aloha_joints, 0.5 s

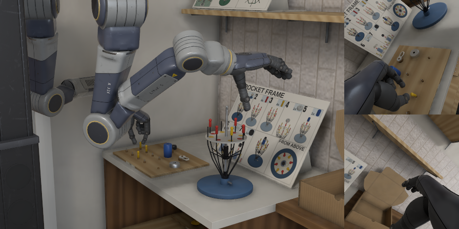R joints -74 14 135 137 45 -78 -46, 380 -358 377, 57 -10 -82, 81 -13 58, 96, tips 15 -12 123, 21 106 124, 4 106 125, -13 107 122, -28 104 102. L joints 57 17 -37 74 45 -72 -70, 466 292 81, 0 -1 -100, -74 67 -1, 6, tips 15 -31 124, 16 -62 126, 6 -44 74, -10 -41 66, -22 -40 59. Torso joints 715. Base. Camera -487 -1110 597, 60 76 -24, 78 -62 0
[0.991, 0.293, -0.654, 1.283, 0.785, -1.255, -1.218, 0.06, 0.015, -0.031, 0.124, 0.016, -0.062, 0.126, 0.006, -0.044, 0.074, -0.010, -0.041, 0.066, -0.022, -0.040, 0.059, -1.286, 0.253, 2.356, 2.393, 0.784, -1.368, -0.798, 1.00, 0.015, -0.012, 0.123, 0.021, 0.106, 0.124, 0.004, 0.106, 0.125, -0.013, 0.107, 0.122, -0.028, 0.104, 0.102, 0.715, 0.000, 0.000, 0.000]

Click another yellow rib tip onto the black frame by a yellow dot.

[0.986, 0.283, -0.649, 1.235, 0.790, -1.204, -1.254, 0.07, 0.015, -0.031, 0.125, 0.015, -0.062, 0.126, 0.006, -0.044, 0.074, -0.010, -0.041, 0.066, -0.021, -0.040, 0.059, -1.287, 0.254, 2.357, 2.394, 0.784, -1.368, -0.799, 1.00, 0.015, -0.012, 0.123, 0.021, 0.106, 0.124, 0.004, 0.106, 0.125, -0.013, 0.107, 0.122, -0.028, 0.104, 0.102, 0.715, 0.000, 0.000, 0.000]
